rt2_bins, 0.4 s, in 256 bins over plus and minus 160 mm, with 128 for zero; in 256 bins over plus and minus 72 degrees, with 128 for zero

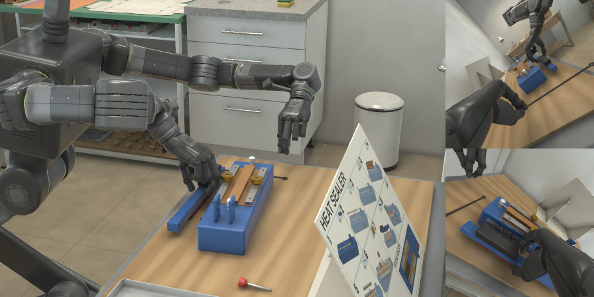R 428 -102 55, 8 -2 -100, 98 -16 9, 29, tips 15 25 125, 24 69 126, 6 69 126, -10 40 66, -21 39 59. L 603 119 69, -6 -37 -93, 15 91 -38, 0, tips 13 -42 124, 23 -47 125, 6 -53 125, -10 -42 60, -22 -41 54. Base. Camera 735 -1506 753, -16 91 -39, 98 17 -1

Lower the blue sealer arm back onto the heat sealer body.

0 128 128 124 128 128 128 237 128 131 128 127 127 127 128 124 128 128 128 128 128 128 128 128 128 128 128 128 128 255 128 128 128 128 128 128 128 128 128 128 128 128 128 128 128 128 128 128
